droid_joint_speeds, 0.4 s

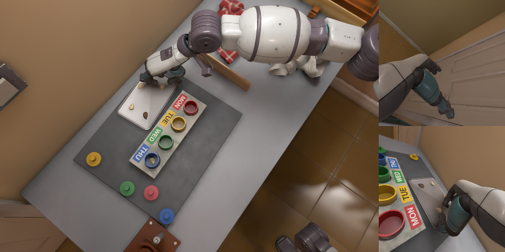R joints 125 24 -89 73 96 -51 -8, 912 52 30, -2 5 -100, 57 82 3, 14, tips 24 34 133, 26 83 135, 9 54 93. L joints 97 115 -30 134 -124 93 0, 494 656 439, 91 36 -18, 40 -81 43, 119, tips 21 14 152, 30 -130 154, 6 -130 154. Torso joints 277. Base. Camera 551 271 870, 22 -22 -95, -62 -78 4

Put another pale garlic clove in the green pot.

[-0.04, -0.01, -0.02, 0.02, -0.09, 0.04, 0.04, 0.89, 0.001, 0.001, 0.002, 0.002, -0.007, 0.001, 0.000, 0.000, 0.000, 0.00, 0.00, 0.00, 0.00, 0.00, 0.00, 0.00, 0.00, 0.000, 0.000, 0.000, 0.000, 0.000, 0.000, 0.000, 0.000, 0.000, 0.000, 0.000, 0.000, 0.000]
